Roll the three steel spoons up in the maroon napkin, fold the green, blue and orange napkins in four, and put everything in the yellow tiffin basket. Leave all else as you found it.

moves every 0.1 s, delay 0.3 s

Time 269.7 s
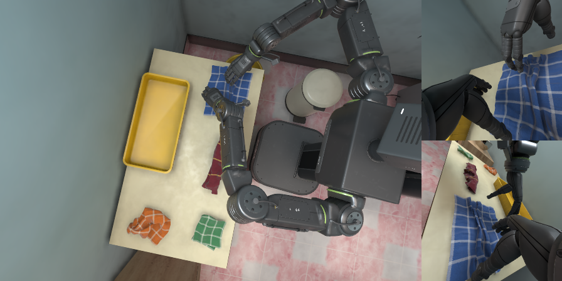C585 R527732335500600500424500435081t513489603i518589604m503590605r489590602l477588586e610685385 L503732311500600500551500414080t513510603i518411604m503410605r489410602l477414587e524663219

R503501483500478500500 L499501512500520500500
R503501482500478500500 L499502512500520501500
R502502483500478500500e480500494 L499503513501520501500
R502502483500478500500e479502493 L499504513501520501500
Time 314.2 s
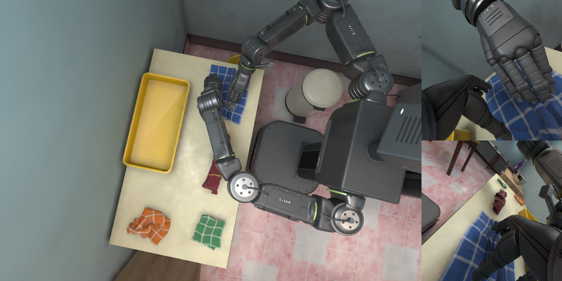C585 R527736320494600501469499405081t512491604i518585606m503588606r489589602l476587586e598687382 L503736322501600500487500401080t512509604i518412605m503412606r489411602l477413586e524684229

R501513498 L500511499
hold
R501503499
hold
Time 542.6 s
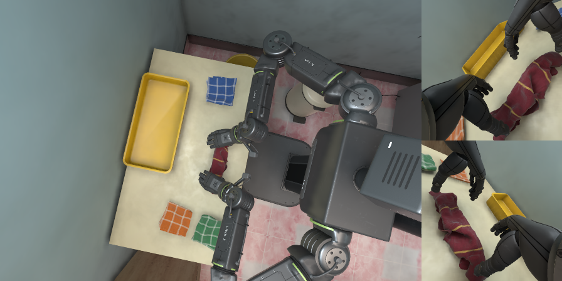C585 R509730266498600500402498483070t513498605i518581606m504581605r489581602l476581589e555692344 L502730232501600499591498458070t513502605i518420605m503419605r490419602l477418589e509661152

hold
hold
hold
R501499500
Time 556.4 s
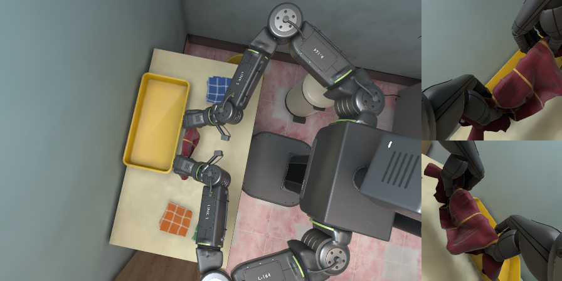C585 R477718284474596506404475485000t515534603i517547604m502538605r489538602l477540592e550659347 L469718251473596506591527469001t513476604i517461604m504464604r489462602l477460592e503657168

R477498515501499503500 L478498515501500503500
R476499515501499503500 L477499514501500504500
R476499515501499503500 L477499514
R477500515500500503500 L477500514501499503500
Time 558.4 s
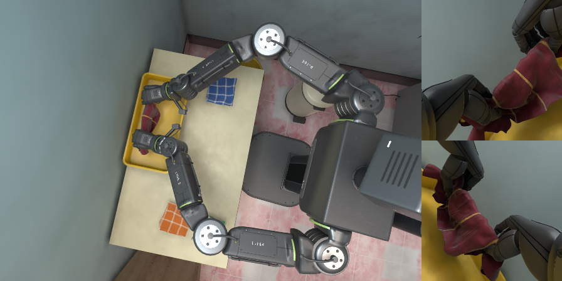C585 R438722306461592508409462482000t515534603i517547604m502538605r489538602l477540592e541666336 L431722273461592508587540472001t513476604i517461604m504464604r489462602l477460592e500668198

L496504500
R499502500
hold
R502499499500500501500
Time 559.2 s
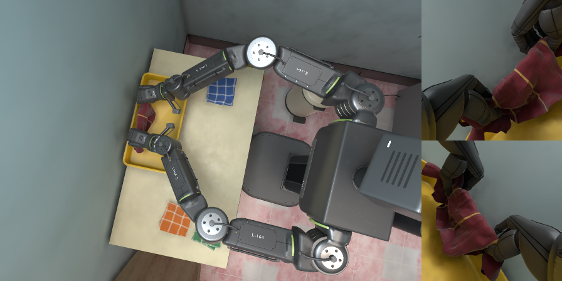C585 R431727308459591508410461481000t515534603i517547604m502538605r489538602l477540592e537670330 L424727275459591508586541472001t513476604i517461604m504464604r489462602l477460592e501671203

hold
hold
hold
R502499499 L502498498
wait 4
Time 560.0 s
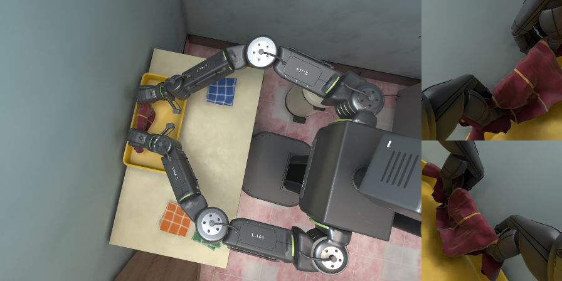C585 R431727308459591508410461481000t515534603i517547604m502538605r489538602l477540592e538670330 L424727274459591508586542472001t513476604i517461604m504464604r489462602l477460592e501671203

R502500499 L501499500
R502501499 L501501500
R501504499 L500503500
R500507500 L499506499
R499509500 L498508499
R499510500 L499510499
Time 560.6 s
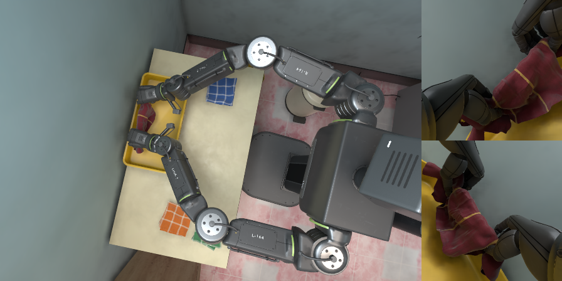C585 R431728308459591508410461481000t515534603i517547604m502538605r489538602l477540592e538670330 L424727274459591508586542472001t513476604i517461604m504464604r489462602l477460592e501671203

R499510500 L499511500
R500511500 L500511500
R501511500 L500510500
R502511499 L501510499
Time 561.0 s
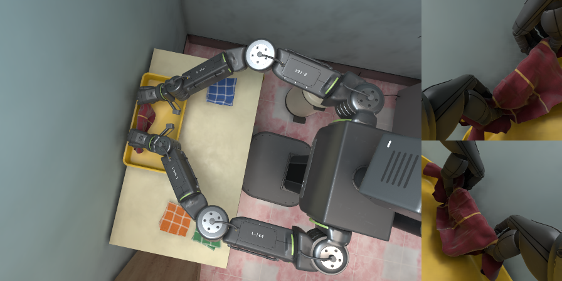C585 R430730308459591508410461481000t515534603i517547604m502538605r489538602l477540592e537673329 L424730274459591508586541472001t513476604i517461604m504464604r489462602l477460592e501673204

R503511499 L502510499
R504511498500500499500 L504510498
R505510498 L505510498500500499500
R506510498500500498500 L506510498
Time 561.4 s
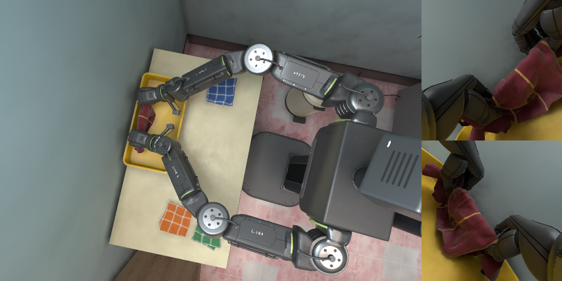C585 R430734308459591508410461481000t515534603i517547604m502538605r489538602l477540592e537675327 L423734275459591508586541472001t513476604i517461604m504464604r489462602l477460592e502676206

R507510498500500497500 L506510498500500497500
R508510498499500496500 L507509498499500496500
R507509498499500495500 L506508498499500495500
R507508499499500494500 L506507499499500494500
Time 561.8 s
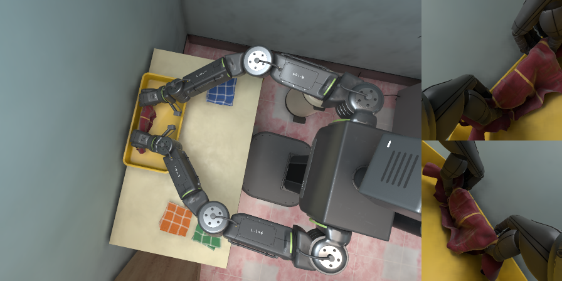C585 R431738308460591508410462481000t515534603i517547604m502538605r489538602l477540592e537678327 L424738274460591508587541472001t513476604i517461604m504464604r489462602l477460592e502679206

R506507499499500494500 L505506499499500494500
R505505499499500494500 L505505499499500494500
L504504499t501487497
R503501499500501497500 L503503499499500497500
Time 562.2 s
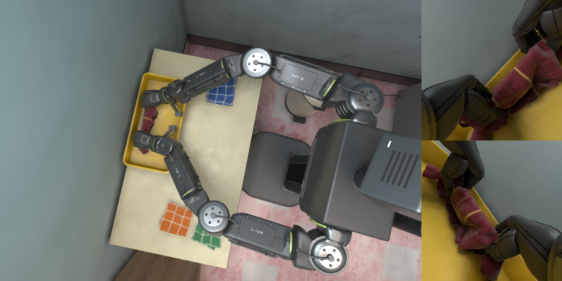C585 R433742308464593507408466482000t515534603i517547604m502538605r489538602l477540592e536677325 L426741274464593507589536471001t513476604i517461604m504464604r489462602l477460592e503680206

L502503499
hold
R503499499500500500500
hold
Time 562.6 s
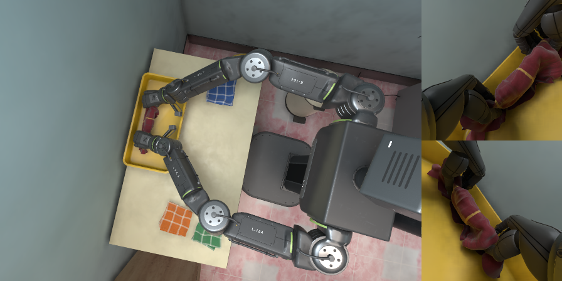C585 R433743307469595506406471482000t515534603i517547604m502538605r489538602l477540592e534674322 L427742274469595506590532471001t514475604i517460605m503463605r489462602l477460591e503679207

hold
R502500499
hold
hold
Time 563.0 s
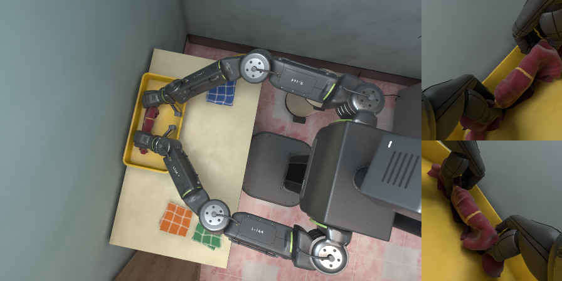C585 R434743307470595506406471483000t515534603i517547604m502538605r489538602l477540592e534674322 L427742274470595506591531471001t514474604i517460605m503462605r489462602l477460591e503680207

hold
hold
hold
hold
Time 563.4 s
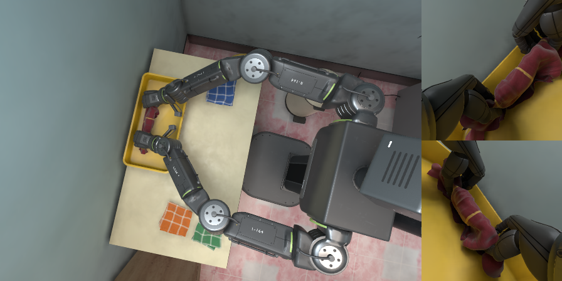C585 R433743307470595506406471483000t515534603i517547604m502538605r489538602l477540592e534674322 L427742274470595506591531471001t514474604i517460605m503462605r489462602l477460591e503680207

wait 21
Rt499502499i500501500m501501499r499504501l499504501e501503500 Lt499492497i500505498m500499500r499496501l498496501
Rt498488502i500512502m500516502r498516503l496517503 Lt499505500i502487503m499484503r498484503l496484503
R503499499t498474502i500522502m498531501r499528502l499530501 Lt499518500i501471501m498468501r499471502l499471502
Rt498471502i500523501m500532500r500528500l502529498 Lt499522501i500472501m500468500r499469499l502470499
Ri500517499r501520498l503519497 Lt500518500i499482499m501480498r502480498l503484498
Rt500488499m501511498r501511498l502508498 Lt500514499i500490498m501491498r502490498l502491497
Rt501492499i500503500m501507499r501508498l501505498 Lt500512499m501492499r501496499
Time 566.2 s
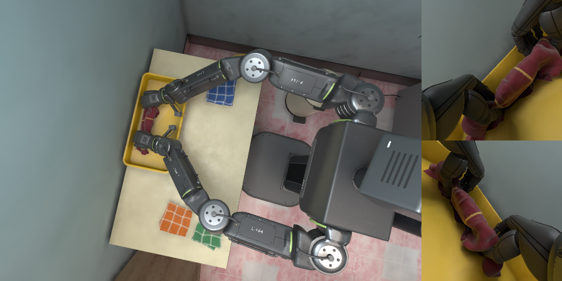C585 R433743307470595506406471482019t513524604i517558606m502553607r487554605l473557595e534674323 L427743274470595506591530471020t513480604i518447607m502447607r487446605l473444595e503680207

Rt501493499m501505499r502507498l501503499 Lt500510499i500496499m501492499r501497499
Rt501493499l500502499 Lt500509499l500496499
Rm501503500r501505499 Lm501493499
Re501505500 L500501499t500508499m500493500
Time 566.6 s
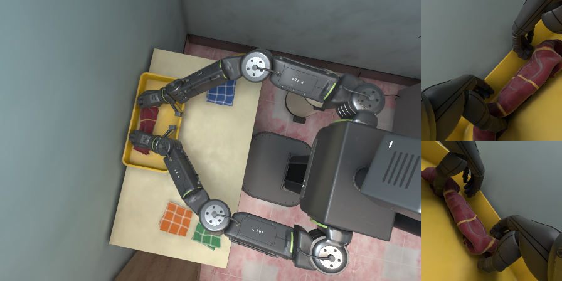C585 R434743307470595506406471483055t512507604i517575605m503574605r489572603l477575592e534674323 L427742274470595506591530471053t513494604i518427605m503429605r489426603l477427592e503680207

R501500500t501495500 Lm500493500
R501499500m500500501r499503500 L500500499r500501500
Rt501504501i500499500m499499500r499500501 L500499499t501505500
R502498499t500510501i500496500m499497500r499499501 L501499499m499494500
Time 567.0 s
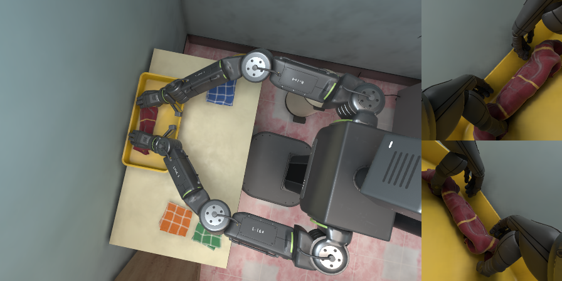C585 R434743307470595506406471483060t512503604i517574606m504577605r491576601l477574592e534674323 L427742274470595506591530471058t512497604i518425605m504427604r490424602l477424591e503680207

Rt501515500i500494500m499496500 L501499499t501503500
R503497499m500496500 L502498499t501502500
R503497499t500493500i500504500m500500501 Lt501501500m499496500
R503497499m500501500 L502498499e500497502
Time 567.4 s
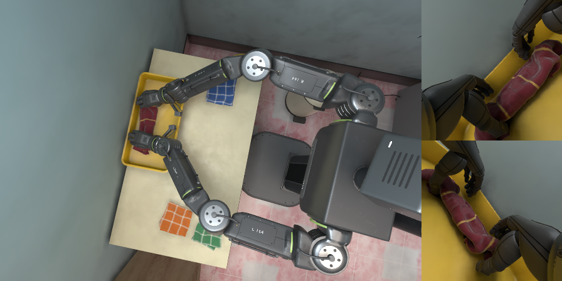C585 R434742307470595506406472483056t513506605i517573606m504576605r490577602l477574592e535675323 L427742274470595506591530471062t512499604i518425605m504424605r490425602l477424591e503679207

R504498499 L502497499t500499500m500499500
R504498499 Lt500498500
R504498499 L503498499t499497500m500501500
R504498498 L503498499t499497500m500503500
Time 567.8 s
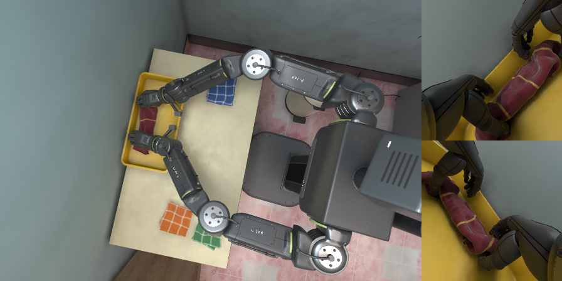C585 R434742307470595506406471482054t513508605i517573606m503574606r490576602l477574592e535674324 L427742274470595506591530471064t513500604i518425605m503422605r490425602l477424591e502679206

R504498498 L504498499m500504500
R505498498
L503498499
R505498499 L503498498
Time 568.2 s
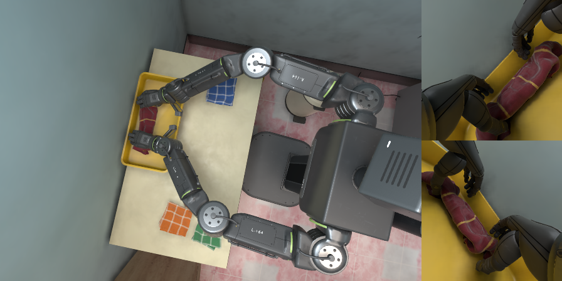C585 R434741307470595506406471483058t513504605i517575606m503574605r490576602l477574592e535674325 L428741274470595506591531471061t513497604i518425605m503423605r490425602l477424591e502678206

L503498498
R504498499 L503498499
L503498499
hold
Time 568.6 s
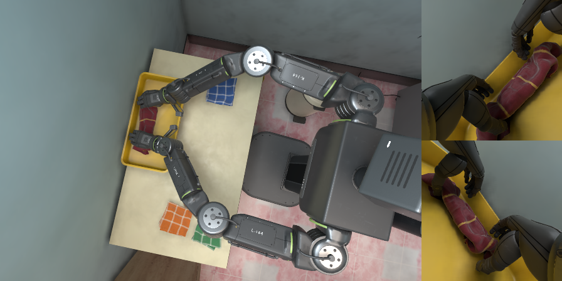C585 R435741307470595506406471483058t513504605i517575606m503574605r490576602l477574592e536674326 L428741274470595506591531471058t512497604i518425605m503425605r490425602l477424591e502677205

R503499499
R503499499
hold
hold
